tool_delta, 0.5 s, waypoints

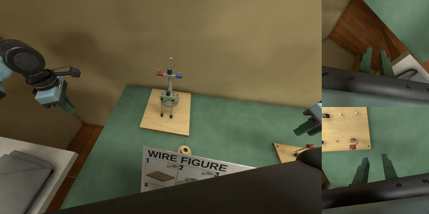R 477 361 179, 5 100 -1, -100 5 3, 29. L -347 367 280, 0 100 -1, 34 -1 -94, 17. Base. Head -10 52. Camera 529, 0 79 62, 100 0 0

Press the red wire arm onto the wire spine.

R522439537501500517501 L500500500500500500500 B500500500
